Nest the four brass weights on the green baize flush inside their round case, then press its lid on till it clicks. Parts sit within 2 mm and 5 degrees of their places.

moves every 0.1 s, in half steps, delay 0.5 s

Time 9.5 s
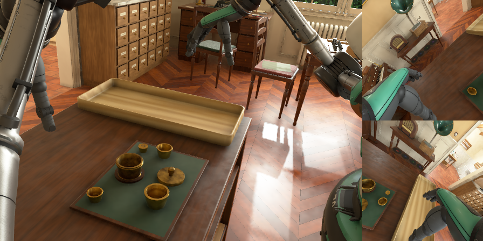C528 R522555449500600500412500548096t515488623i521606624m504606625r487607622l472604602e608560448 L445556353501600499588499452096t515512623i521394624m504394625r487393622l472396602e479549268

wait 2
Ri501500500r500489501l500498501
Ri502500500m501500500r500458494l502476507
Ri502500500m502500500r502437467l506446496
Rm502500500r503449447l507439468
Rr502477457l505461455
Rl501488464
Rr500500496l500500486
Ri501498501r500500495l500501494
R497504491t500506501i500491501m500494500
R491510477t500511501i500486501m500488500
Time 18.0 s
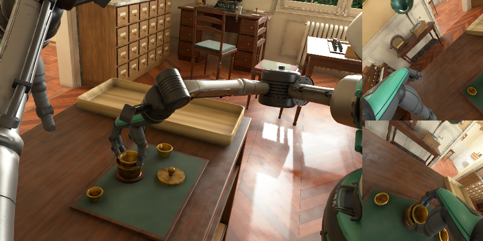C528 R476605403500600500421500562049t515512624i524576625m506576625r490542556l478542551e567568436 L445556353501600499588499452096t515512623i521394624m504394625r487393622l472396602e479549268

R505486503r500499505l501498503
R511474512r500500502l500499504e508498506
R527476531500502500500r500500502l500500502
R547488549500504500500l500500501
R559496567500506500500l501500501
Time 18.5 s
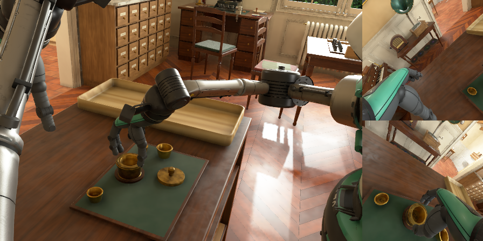C528 R476605403500600500421500562060t515509624i524583625m506584625r490541560l478540555e567568436 L444556353501600499588499452096t515512623i521394624m504394625r487393622l472396602e479549268

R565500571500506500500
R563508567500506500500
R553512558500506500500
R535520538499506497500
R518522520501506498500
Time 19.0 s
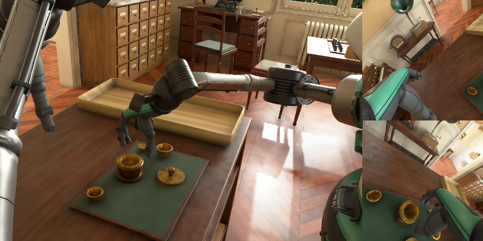C528 R480601408500600500422500563060t515509624i524584625m506584625r490540566l478539559e573568439 L444556353501600499588499452096t515512623i521394624m504394625r487393622l472396602e479549268

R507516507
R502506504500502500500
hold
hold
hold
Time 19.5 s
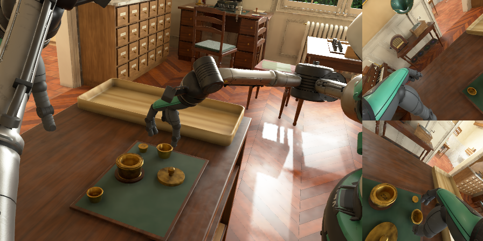C528 R496603425500600500426500567060t515509624i524584625m506584625r490540566l479539560e591566446 L445556353501600499588499452096t515512623i521394624m504394625r487393622l472396602e479549268

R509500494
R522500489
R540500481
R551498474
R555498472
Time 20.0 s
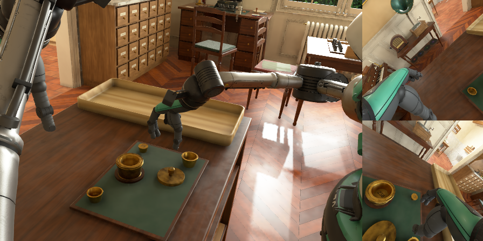C528 R497606426500600500427500568060t515509624i524584625m506584625r490540566l479539560e592567446 L444556353501600499588499452096t515512623i521394624m504394625r487393622l472396602e479549268

R552500473
R541500479
R528500488
R514500493
hold
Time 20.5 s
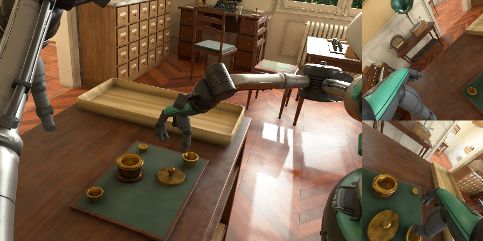C528 R504606422500600500427499568060t515509624i524584625m506584625r490540566l479539560e597566446 L444556353501600499588499452096t515512623i521394624m504394625r487393622l472396602e479549268

hold
hold
R500514500t500505500i500495500m500495500
R501530498
R501532498t500505500i500495500m500495500
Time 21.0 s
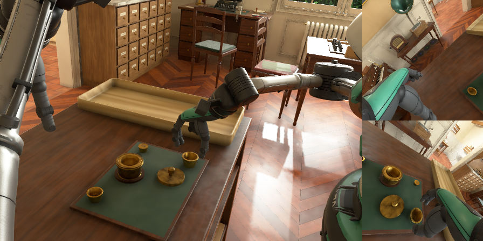C528 R513606418500600500427499568060t515509624i524584625m506584625r490540566l479539560e604565447 L445556353501600499588499452096t515512623i521394624m504394625r487393622l472396602e479549268

R500520500t500504500i500495500m500495500
Rt500504500i500495500m500495500
Rt500504500i500495500m500495500
Rt500504500i500495500m500495500
R500500500t500504500i500495500m500495500
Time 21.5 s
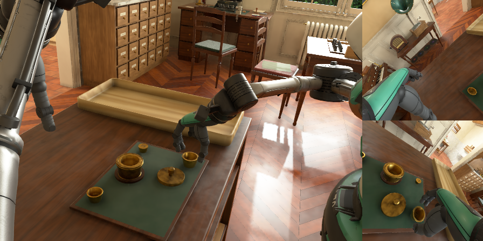C528 R513610417500600500427500568052t515513624i524579625m506580625r490540566l479539560e604566447 L445556353501600499588499452096t515512623i521394624m504394625r487393622l472396602e479549268

Rt500504500i500495500m500495500
Rt500501500i500499500m500499500
Rt500508498i499497499m500497498r500500499l500500499
Rt501515497i499495499m500494498r500500497l500500497
R501496498t501518496i499492498m500492497l501500497
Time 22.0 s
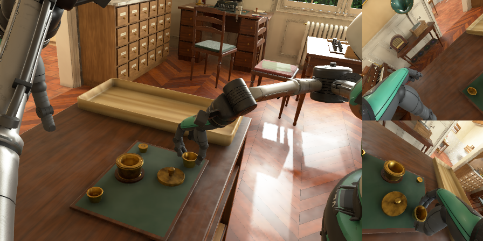C528 R513611418500600500427500568040t515518625i524572625m506573625r490540566l479539560e604567447 L445556353501600499588499452096t515512623i521394624m504394625r487393622l472396602e479549268

R500484500r500500497
R498468499500498500500t501517496i499491498m500490497r500500497l501501497
R486448495500494500500
R469436489500488500500r500500497l500500498
R439448476500486500500r500500497l500500498
R414470466500486500500
R399488460500486500500r500501497l500501498
